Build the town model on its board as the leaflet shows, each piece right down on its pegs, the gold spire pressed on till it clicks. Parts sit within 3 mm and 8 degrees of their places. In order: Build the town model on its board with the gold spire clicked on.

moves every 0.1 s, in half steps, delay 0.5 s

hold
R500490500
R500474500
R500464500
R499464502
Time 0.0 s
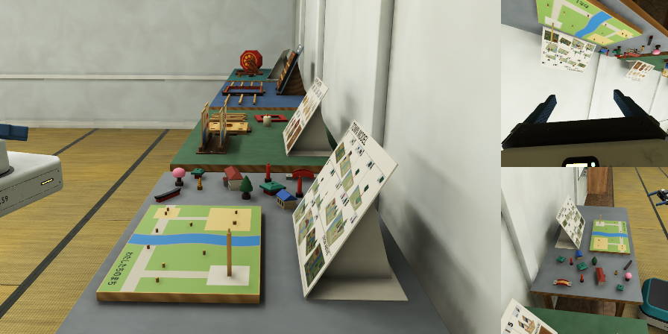C516 R395549487591518538458524588110e335459513

R500474500
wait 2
R500500500
hold
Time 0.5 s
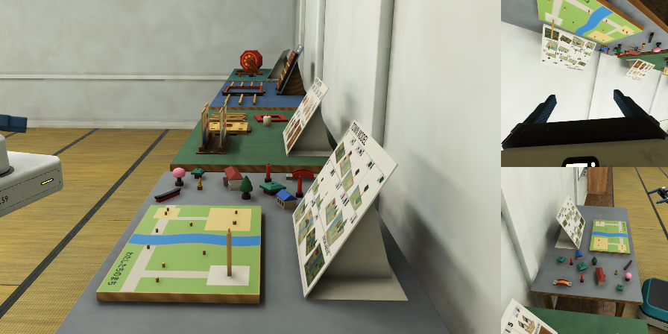C516 R395543487591519538458524588110e334457519

B504500505
B513500518
B524501537
R506502501 B535501556
R504500502 B542502571
R504500502 B545503583
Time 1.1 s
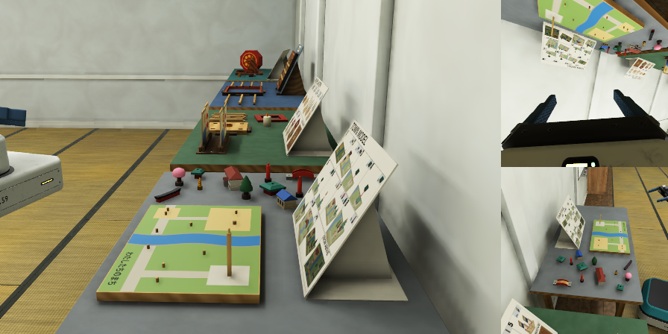C516 R395541487591518538458524588110e334456520

B544503588
B537503582
B528504567
B516506543
hold
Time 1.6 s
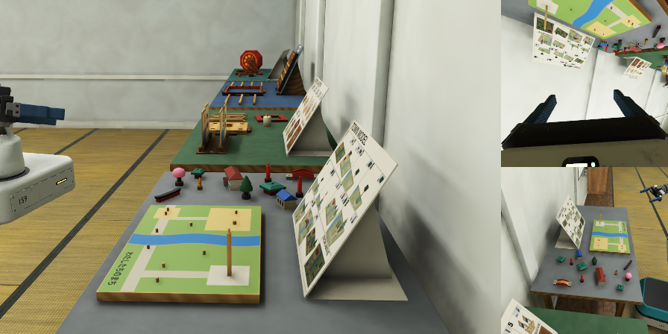C516 R418541492586518547450524583110e357456519

R493498496
R495498497
hold
hold
hold
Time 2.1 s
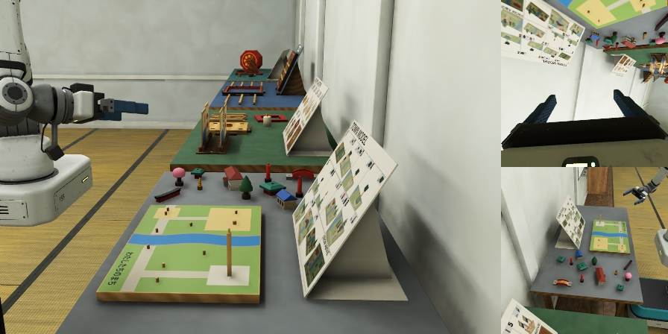C516 R444541506576519562436524573110e374456520

hold
B500500500
R500502500
R500510500e500510500
R500522500e500524500
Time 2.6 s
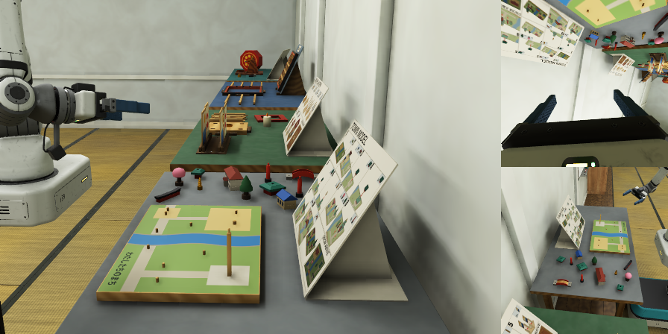C516 R443541505576518562435524572110e374456520

R500534500e499536502
R500542500e500542500
R500552500e503548495
R500556500e505550491
R500552500e503548495
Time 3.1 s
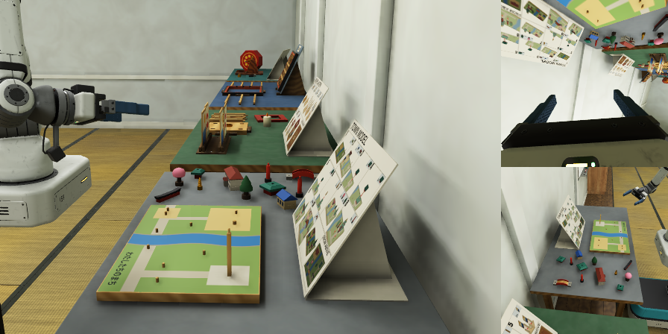C516 R443544505576518562435524572110e374458520

R500544500e500544500
R500542500e499544502
R500544500e500544500
R500542500e499544502
R500542500e499544502
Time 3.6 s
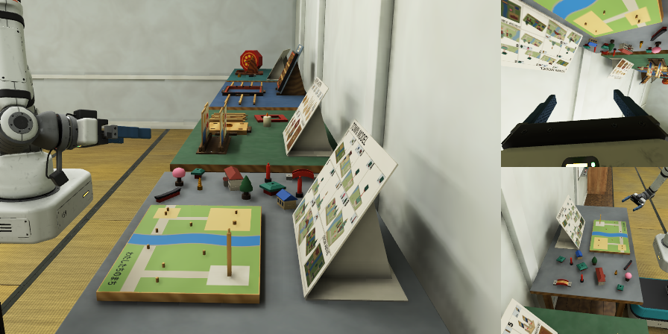C516 R443556505576518562435524572110e375470518

R500544500e500544500
R500544500e500544500
R500544500e500544500
R499542502e499544502
R500544500e500544500
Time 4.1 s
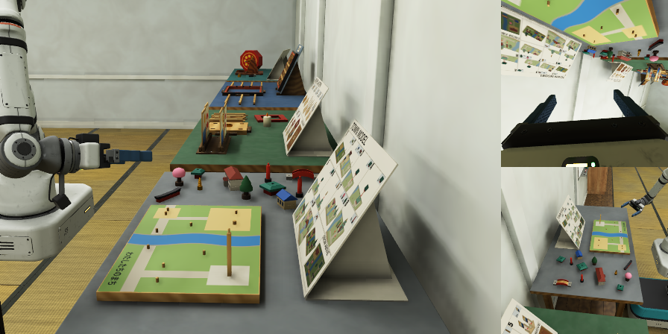C516 R443566505576518562435524572110e375479519

R500544500e500544500
R500544500e500544500
R500542500e499544502
R500542500e499544502
R500542500e499544502
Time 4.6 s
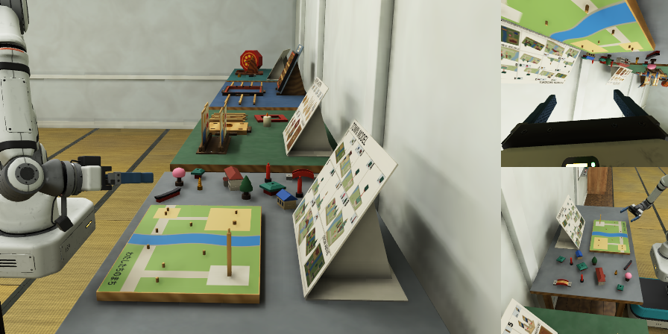C516 R443579506576518562435524572110e375492519

R500538500e497542505
R500528500e495536509
R500516500e496522507
hold
hold
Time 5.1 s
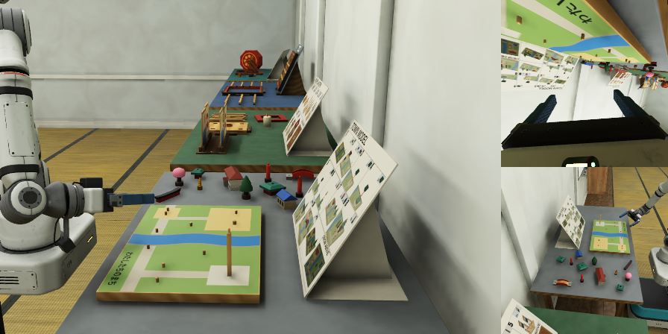C516 R443589505576518562435524572110e375502519

R500500500
hold
hold
R502488505498498499460
R503478511495494497460
R507476524489486492460
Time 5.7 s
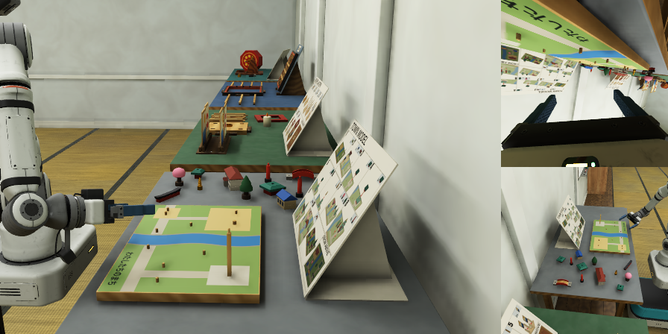C516 R443594505576518562435524572110e374509520

R512484536483480489500
R515490547481474485464
R515492552479472484500
R517496553478470481500
R517498553478470481500
R517498553479472480500
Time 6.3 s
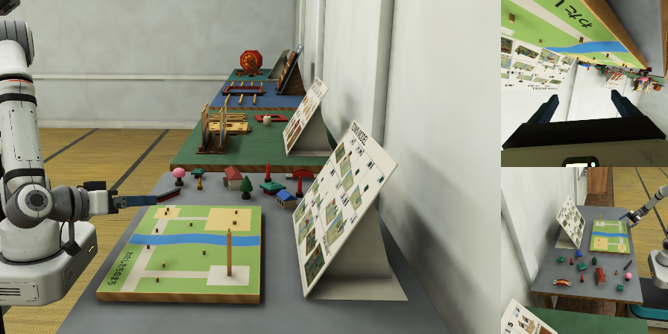C516 R444590510572519567431532565091e374507524

R515498552481472481500
R515500552481470481500
R516500550480470478500
R516500550481472476500
R515500552483472477500
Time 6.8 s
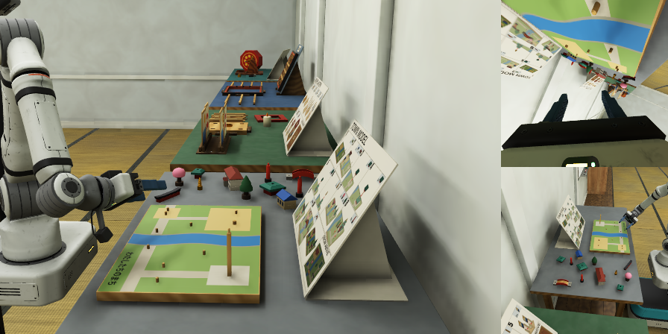C516 R448589522558523578425552540064e377507527

R518502551483472477500
R518502551483472477500
R516500550484472475500
R514500549484472475500
R516502550486472476500
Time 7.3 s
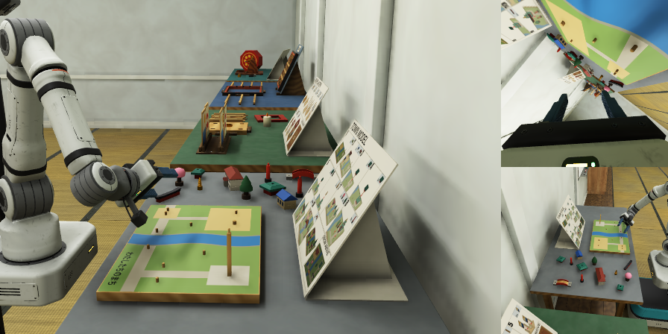C516 R452588537540528588431572508064e382507531

R516502550487472474500
R517502548487472474500
R517502548487472474500
R517502548488472473500
R517502548488474473500
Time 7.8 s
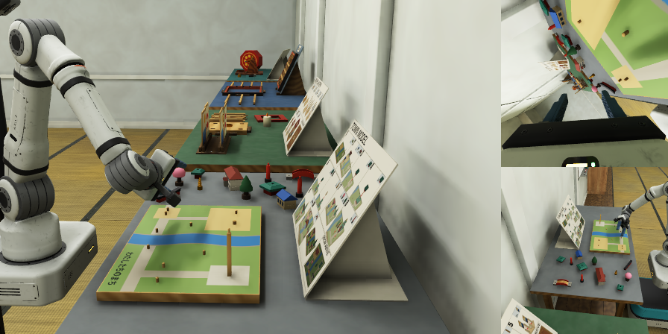C516 R456589548525533591447584484064e385507535

R517500548488474473500
R517500548488472473500
R517502548489472474500
R518502546490472472500
R517502548490472472500
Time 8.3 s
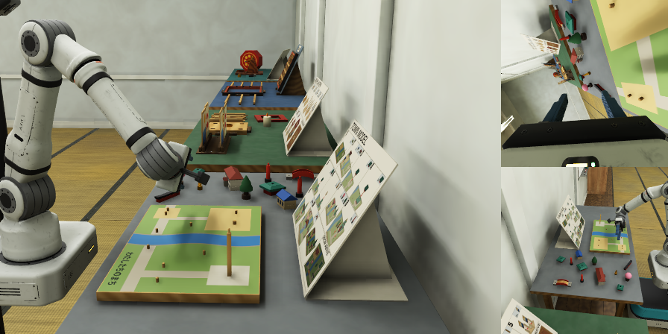C516 R461590562509540591478590462064e390507539

R520502547490472472500
R520502547490474472500
R518502546490474472500
R517502548490472472500
R520502547490472472500
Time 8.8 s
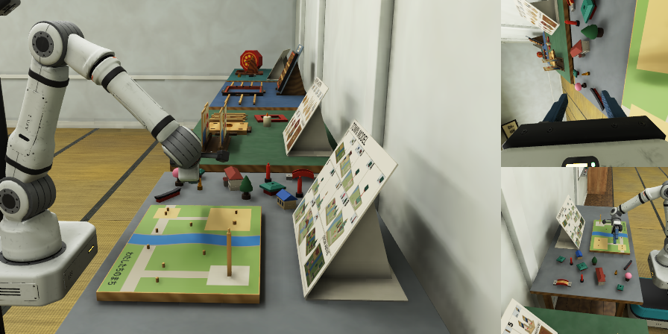C516 R465590573499548588507588453064e392508543

R520502547492472473500
R518502546492472473500
R518502546492472473500
R521500546490472472500
R521502546490472472500
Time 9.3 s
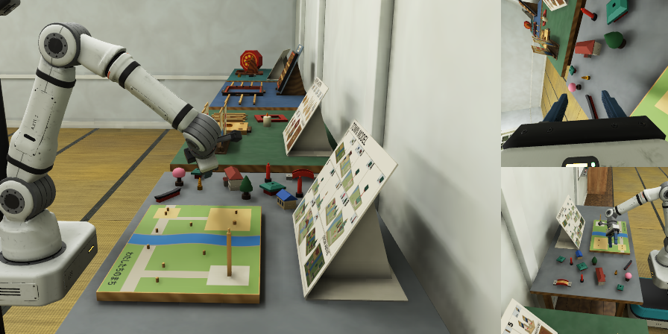C516 R469591585490556582540578451064e396509548

R521504546492472473500
R521504546492472473500
R521502546490472472500
R520502547490472472500
R521504546490472472500
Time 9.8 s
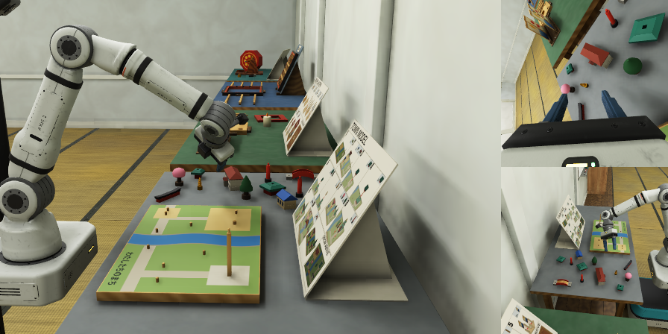C516 R475591599485567573571559461064e400510554

R521504546491472475500
R522502544489472474500
R522504544488470475500
R522506544488470475500
R522508544487470474500
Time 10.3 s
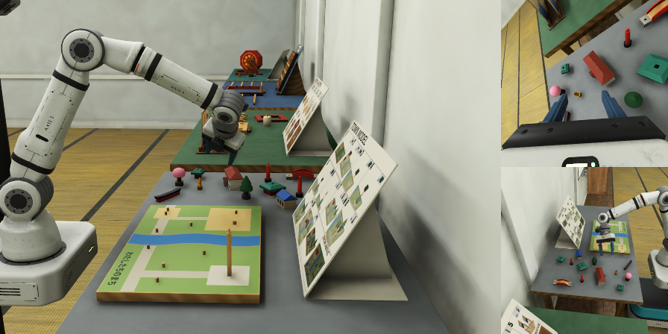C516 R480592609485575565589539477064e403512559

R520508543487472474500
R518510537486474479500
R515512531489478483500
R510516519492484486500
R506518510494488490500
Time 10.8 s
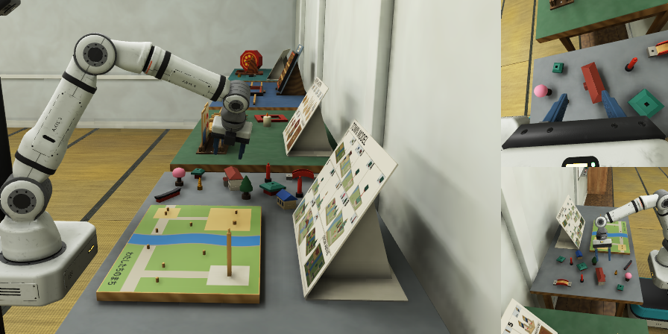C516 R486594622487585552599514502064e408515568

R503514504
hold
hold
hold
R499520497
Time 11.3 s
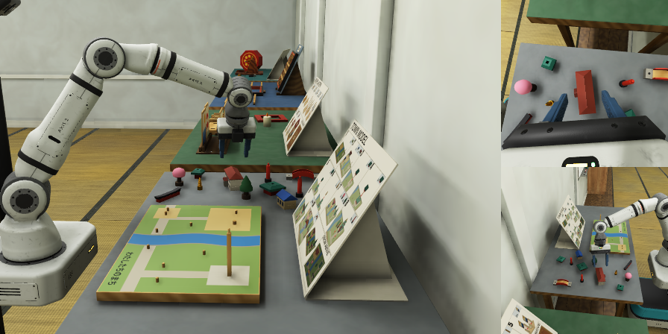C516 R489597628492590542598501518064e410517572

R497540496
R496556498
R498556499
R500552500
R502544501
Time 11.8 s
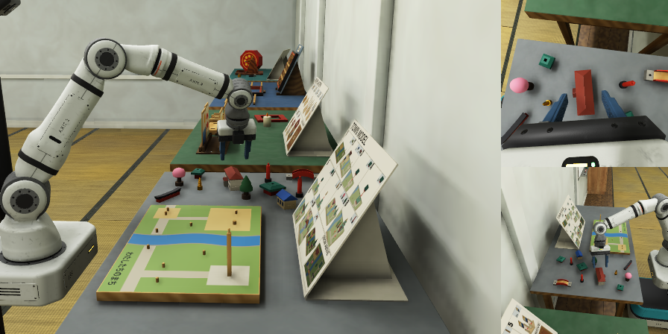C516 R489599629492591541598500520064e411518573

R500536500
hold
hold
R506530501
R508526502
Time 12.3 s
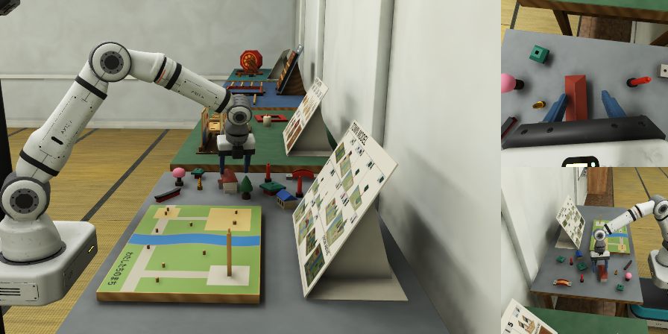C516 R489610628491590542598500520065e413520574

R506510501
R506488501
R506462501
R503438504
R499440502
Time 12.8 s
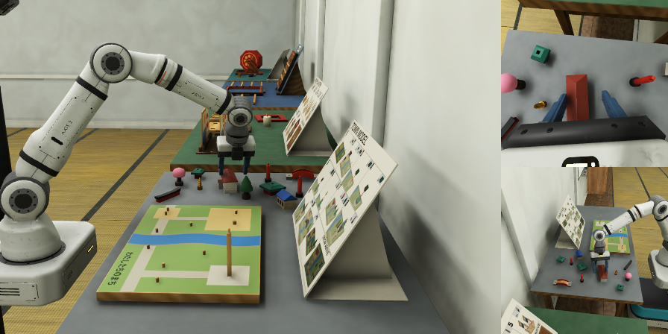C516 R488610628489590542598503519066e414521574

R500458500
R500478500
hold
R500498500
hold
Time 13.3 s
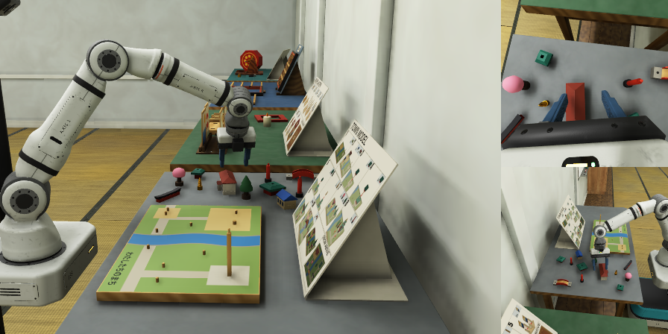C516 R489602628491591541598500520064e412519573

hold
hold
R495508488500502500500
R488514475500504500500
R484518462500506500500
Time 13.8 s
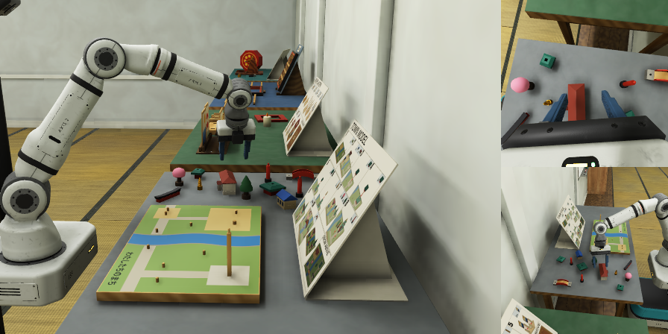C516 R489598628492591541598500520064e410518573

R481518460500506500500
R483518464500506500500
R488512473
R494508485
hold
hold
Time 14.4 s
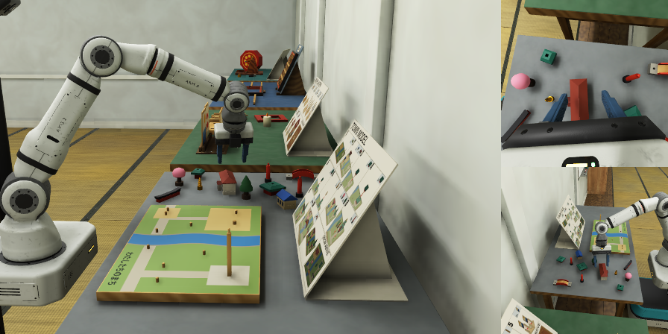C516 R487600624493591542598500517064e408516571

hold
R499514502
R499528502
R500538500
R500540500
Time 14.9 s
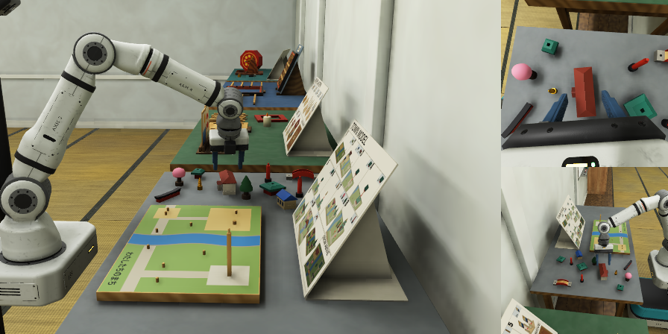C516 R484603618494591542599500515064e406514568

R498536499
R500528500
R500514500
R500506500
hold
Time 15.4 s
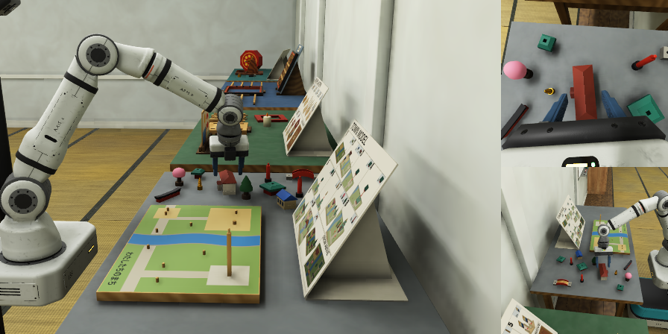C516 R484609618494591542599500515064e407515569

hold
R500500500500502500460
R500500500500502500460
R500500500500500500460
R500500500500500500460
R500500500500500500460
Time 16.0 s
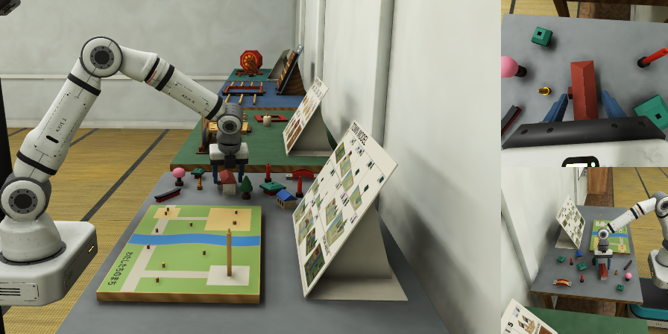C516 R484614618494591542599500515064e409517569

R500500500500500500490
R500500500500500500490
R500500500500500500490
hold
hold
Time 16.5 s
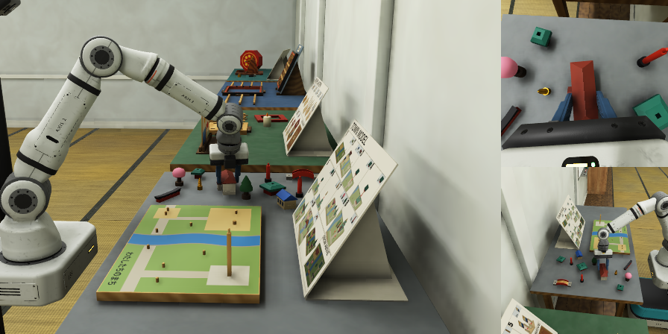C516 R484614618494591542599500514044e409516569

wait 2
R498476499
R498454495
R494438478
R488438459500502500500
R480448432500504500500
R473462412500506500500
R472478398500506500500
R474486393500506500500
R483492390499508502500
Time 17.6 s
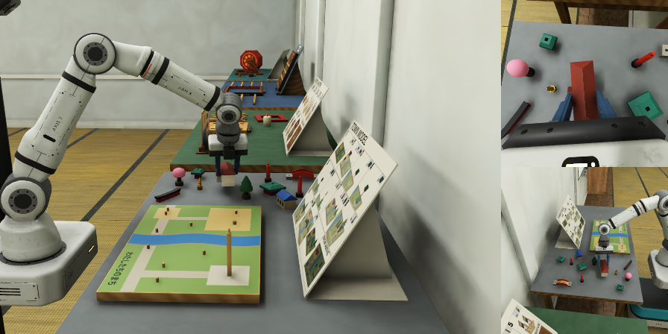C516 R484605616494591542599500514043e406514568

R492492389499508502500
R506494389499506502500
R517492391500506500500
R532494392498508499500
R540494394498508499500
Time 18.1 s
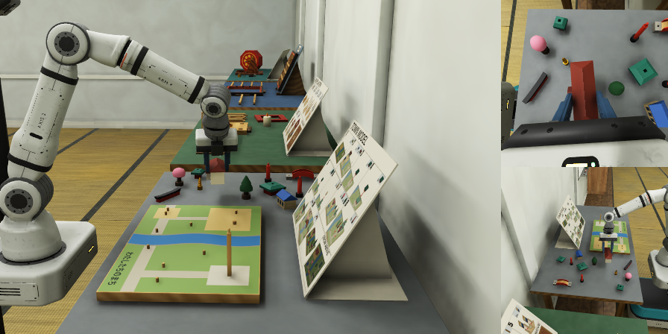C516 R478598592497590543600499509043e395508559

R546498400500506500500
R547502405500506500500
R541512420498506499500
R531522439498504499500
R518530467
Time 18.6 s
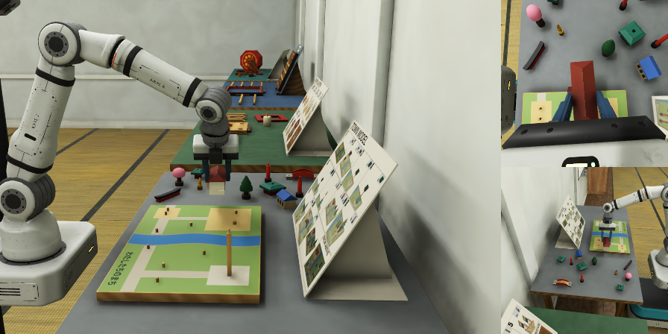C516 R483596561500591542600500501043e397509549

R508532486500502500500
R502520496
R500508500
hold
hold
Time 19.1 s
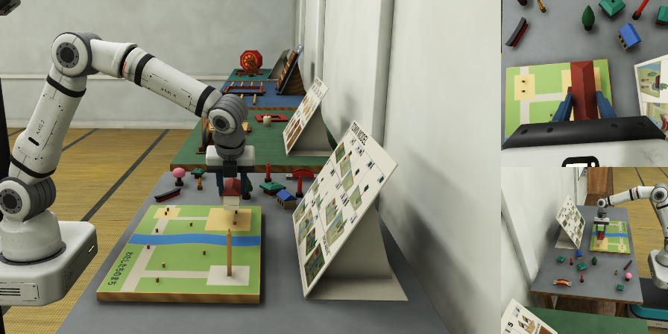C516 R491599544501591542600500498043e405514542

hold
R500504500
R502508501
R502510501
R502510501
R500508500
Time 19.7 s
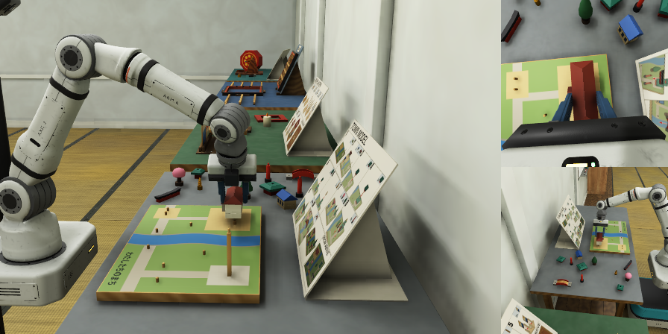C516 R492603543502591542600500497043e407515541

R500508500
R500508500
R500510500
R500510500
R500510500
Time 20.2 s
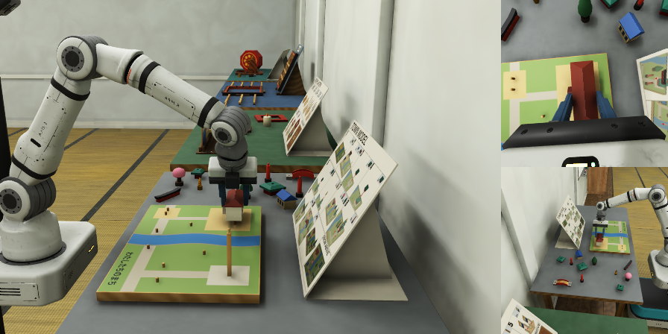C516 R492605543502591542600500497043e409516541

R500510500
R500508500
hold
hold
R500500500
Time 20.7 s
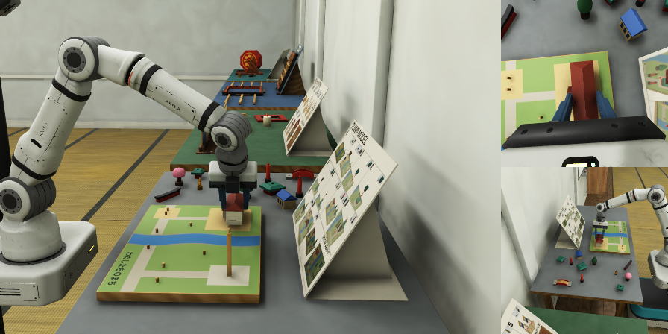C516 R493607543502591542600500497043e409516540

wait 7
R500500500500500500515
hold
hold
hold
hold
hold
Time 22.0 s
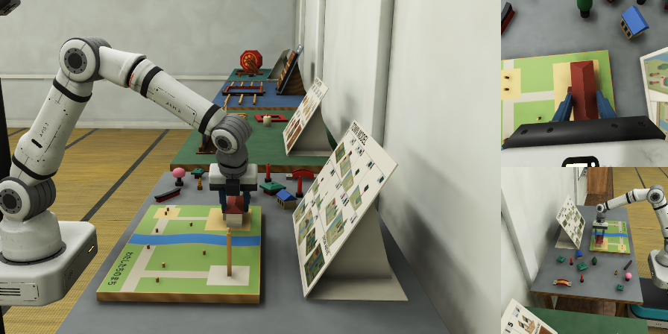C516 R493609543501591542600500497043e410516540

R500476500
R501454503500502500500
R509442512500510500500
R519448524500518500520
R529462534500526500500
R535478540500532500500
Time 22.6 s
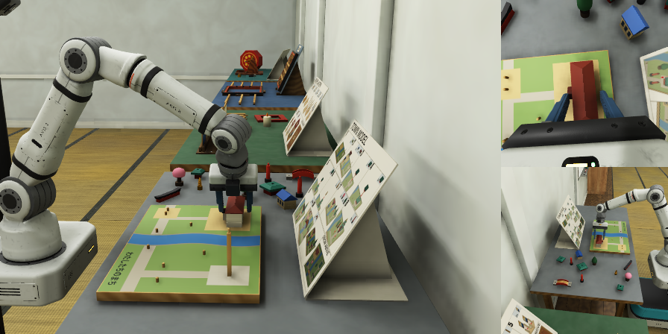C516 R493607543501591542600500497058e409516540

R540494544502538501500
R542500548501540498500
R542502548501540498500
R542504548500540500500
R542506548500540500500
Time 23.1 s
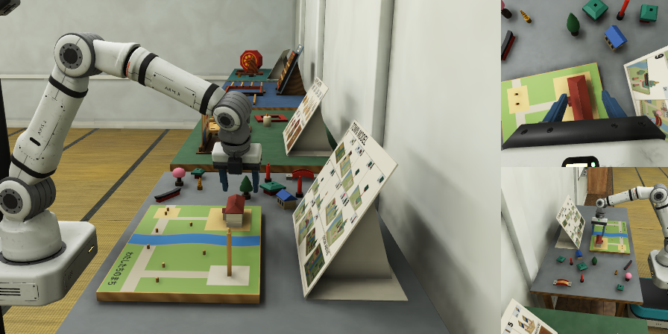C516 R497597549507591541598500483070e406514543

R542506548500540500500
R542504548501540498500
R543504546501540498500
R541504545500542500500
R541504545500542500500
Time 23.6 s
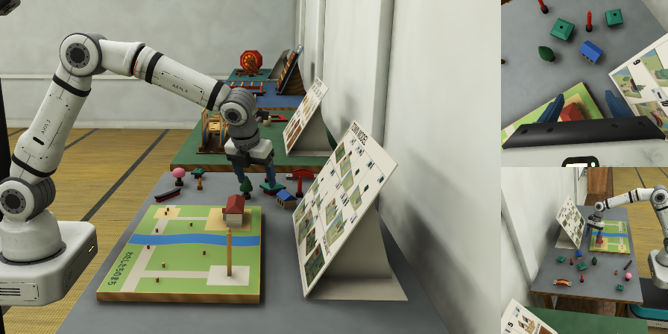C516 R508597561521591536587500450078e407514548

R540506547500540500500
R541508545501540498500
R537514541501536498500
R531520535501532498500
R522528523500522500500
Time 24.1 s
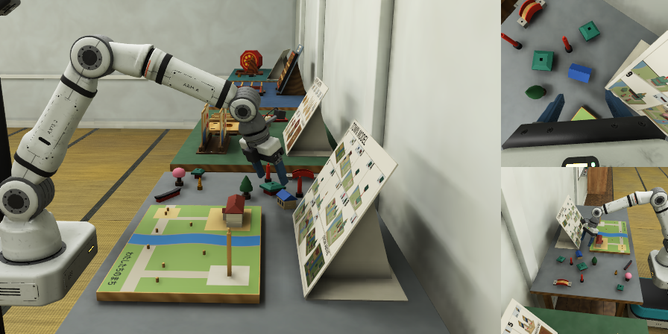C516 R518598573532591526563500422078e410516554

R511530513500512500500
R503522504
hold
hold
hold
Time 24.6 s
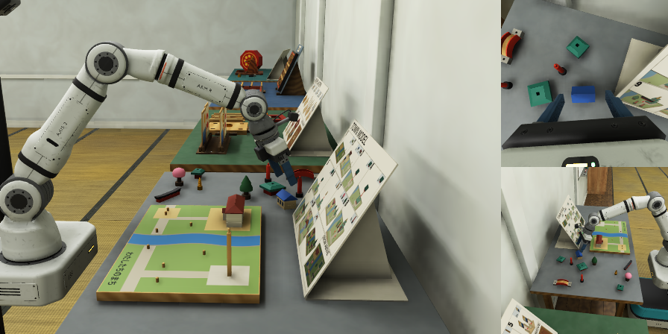C516 R528602583540591515536500407078e416520561

R503514499
R504530500
R504544500
R502544501
R500538500
R498532499
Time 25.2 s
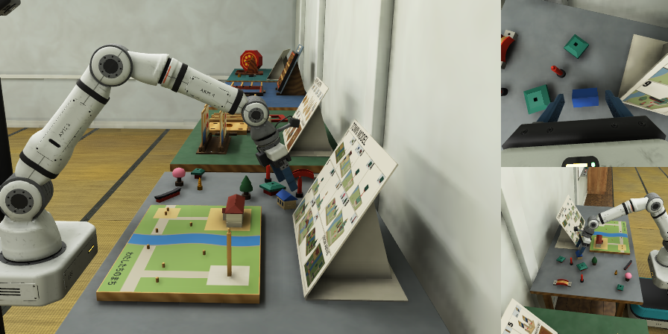C516 R528606584540591514533500406078e418521563

R498518499
hold
hold
R500498500500500500460
R500498500500500500460
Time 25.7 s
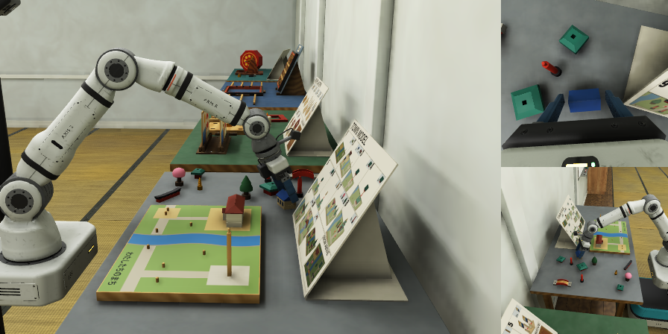C516 R529616584540591514533500406078e422524563

R500500500500500500460
R500500500500500500460
R500500500500500500460
R500498500500500500460
R500498500500500500490
R500500500500500500490
R500500500500500500490
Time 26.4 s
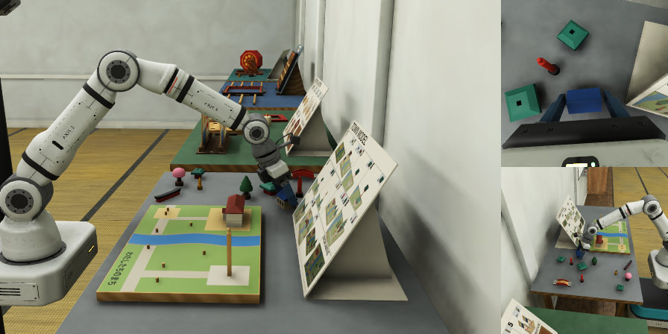C516 R529618584540591514533500406063e422524563

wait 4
R497476501
R493454501
R472440501500502500500
R449450502500506500500
R420464504500510500500
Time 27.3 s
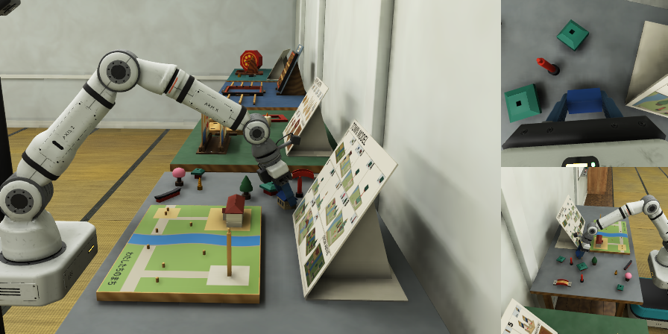C516 R529618584540591514533500406057e422525563

R400480500500512500500
R390490488500514500500
R389492474499514502500
R391492466501514503500
R392494459501514503500
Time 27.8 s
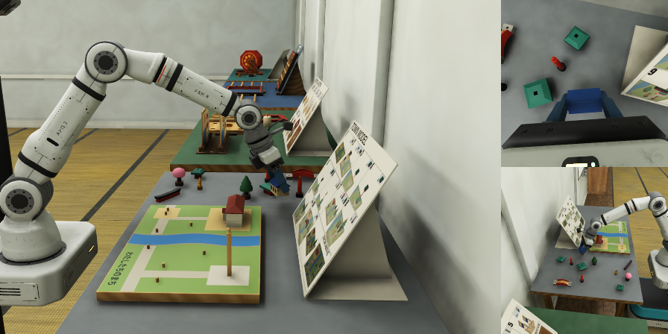C516 R522607584541590513530500405057e415519563

R394494451500514500500
R395494450499514502500
R397494446499514502500
R399496447499514502500
R399498447500514500500
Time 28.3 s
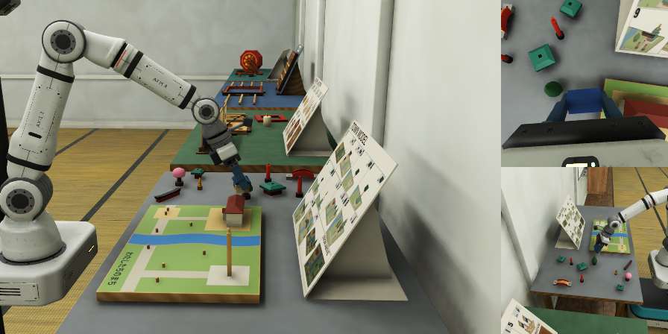C516 R494604579542590508519500402057e392507560

R403498449500514500500
R414502453499512502500
R428508461499510502500
R453516474499506502500
R474520486499504502500
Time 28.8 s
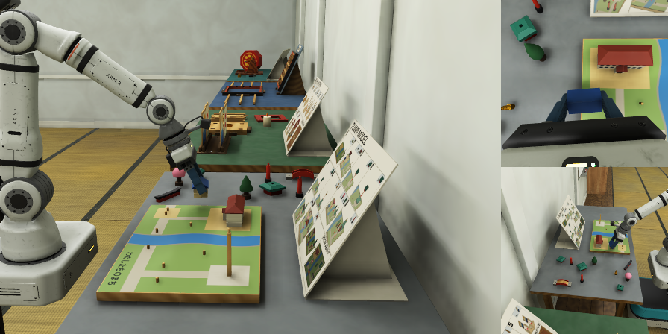C516 R468603566543590503507500400057e366502555

R490516492
hold
R500500500
hold
hold
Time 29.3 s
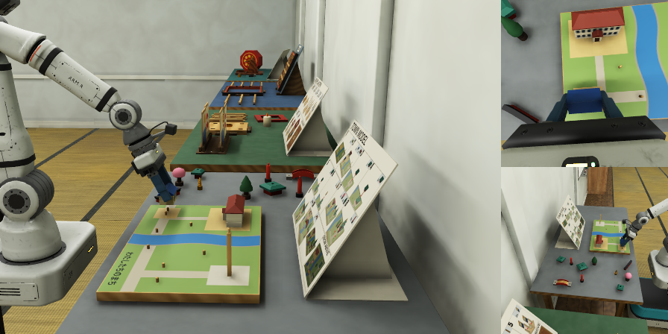C516 R450605557543590500498500400057e346502554

hold
R501502498
R502506496
R502510496
R501510498
R500510500
R500508500
